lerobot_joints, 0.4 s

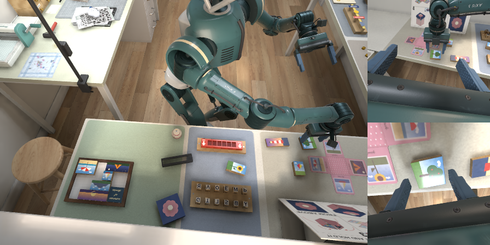R joints 83 6 -92 49 -94 84 95, 587 -53 44, 0 0 -100, -78 -62 0, 70. L joints 24 44 -11 138 -121 63 -5, 446 131 254, 68 -65 -34, -73 -64 -22, 110. Torso joints 304. Base. Camera 389 -701 907, -31 40 -86, 81 58 -2
{"right_j1.pos": 82.6, "right_j2.pos": 6.2, "right_j3.pos": -91.7, "right_j4.pos": 49.3, "right_j5.pos": -94.1, "right_j6.pos": 83.6, "right_j7.pos": 95.0, "right_grip.pos": 64, "left_j1.pos": 23.6, "left_j2.pos": 43.7, "left_j3.pos": -11.0, "left_j4.pos": 137.6, "left_j5.pos": -120.7, "left_j6.pos": 63.1, "left_j7.pos": -4.9, "left_grip.pos": 100, "t1.pos": 303.6, "forward.pos": 0.0, "left.pos": 0.0, "turn_left.pos": 0.0}

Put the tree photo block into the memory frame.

{"right_j1.pos": 81.1, "right_j2.pos": 5.5, "right_j3.pos": -92.3, "right_j4.pos": 47.8, "right_j5.pos": -94.6, "right_j6.pos": 82.4, "right_j7.pos": 94.7, "right_grip.pos": 64, "left_j1.pos": 23.6, "left_j2.pos": 43.7, "left_j3.pos": -11.0, "left_j4.pos": 137.6, "left_j5.pos": -120.7, "left_j6.pos": 63.1, "left_j7.pos": -4.9, "left_grip.pos": 100, "t1.pos": 303.6, "forward.pos": -0.1, "left.pos": 0.0, "turn_left.pos": 0.0}
